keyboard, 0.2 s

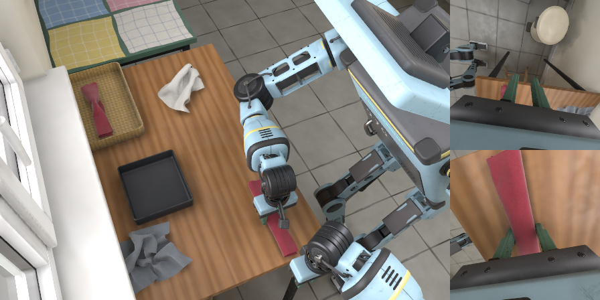R 139 1135 542, 1 100 0, -93 1 -38, 45. L 195 1014 321, -8 100 -3, -92 -8 -38, 26. Base. Camera 1148, 0 83 56, 100 0 0

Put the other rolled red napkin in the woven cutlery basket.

R> x3
